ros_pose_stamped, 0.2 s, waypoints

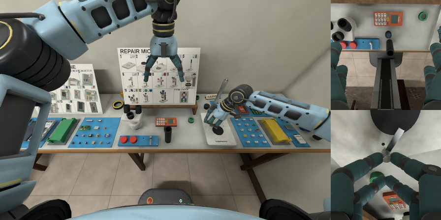R 471 -240 865, 7 25 -96, -96 29 0, 6, tips 19 -10 131, 19 13 131, -19 5 130, -19 -6 130. L 495 3 1135, 0 0 -100, 0 -100 0, 112, tips 19 66 131, 19 -66 131, -19 -66 131, -19 66 131. Base. Head 0 50. Camera 131 -2 1370, 64 0 -77, 0 -100 0
right_pose: {position: {x: 0.4705, y: -0.2405, z: 0.8646}, orientation: {x: -0.592, y: 0.795, z: 0.081, w: 0.105}}
right_gripper: {position: 0.0064}
right_thumb: {thumb_x: 0.0188, thumb_y: -0.0100, thumb_z: 0.1307}
right_index: {index_x: 0.0186, index_y: 0.0126, index_z: 0.1311}
right_middle: {middle_x: -0.0186, middle_y: 0.0053, middle_z: 0.1298}
right_ring: {ring_x: -0.0186, ring_y: -0.0057, ring_z: 0.1298}
left_pose: {position: {x: 0.4952, y: 0.0033, z: 1.1350}, orientation: {x: -1.000, y: 0.000, z: 0.001, w: 0.001}}
left_gripper: {position: 0.1117}
left_thumb: {thumb_x: 0.0186, thumb_y: 0.0661, thumb_z: 0.1310}
left_index: {index_x: 0.0186, index_y: -0.0661, index_z: 0.1310}
left_middle: {middle_x: -0.0186, middle_y: -0.0661, middle_z: 0.1310}
left_ring: {ring_x: -0.0186, ring_y: 0.0661, ring_z: 0.1310}
base: {forward: 0.0000, left: 0.0000, turn_left: 0.000}
head: {pan: -0.001, tilt: 0.872}

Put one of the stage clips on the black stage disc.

right_pose: {position: {x: 0.4736, y: -0.2416, z: 0.8617}, orientation: {x: -0.590, y: 0.797, z: 0.092, w: 0.084}}
right_gripper: {position: 0.0000}
right_thumb: {thumb_x: 0.0188, thumb_y: 0.0001, thumb_z: 0.1263}
right_index: {index_x: 0.0186, index_y: -0.0046, index_z: 0.1234}
right_middle: {middle_x: -0.0186, middle_y: -0.0076, middle_z: 0.1227}
right_ring: {ring_x: -0.0186, ring_y: 0.0071, ring_z: 0.1229}
left_pose: {position: {x: 0.4951, y: 0.0033, z: 1.1351}, orientation: {x: -1.000, y: 0.000, z: 0.001, w: 0.000}}
base: {forward: 0.0000, left: -0.0001, turn_left: 0.000}
head: {pan: -0.003, tilt: 0.871}
